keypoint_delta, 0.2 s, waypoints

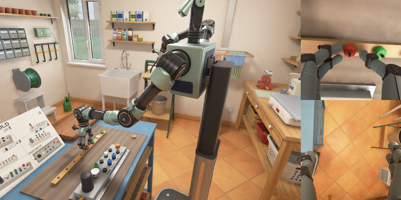R 63 302 1422, -29 90 33, 15 -29 94, 126, tips 0 -75 146, 12 74 147, -12 74 147. L -378 696 883, 0 100 0, 27 0 96, 29, tips 0 24 145, 12 -23 146, -12 -23 147. Base. Camera 745, 1 39 92, 100 -3 0

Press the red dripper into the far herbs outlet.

R500500500 L500509500498500496501500505t500499500i500500501m500501500 B500500500
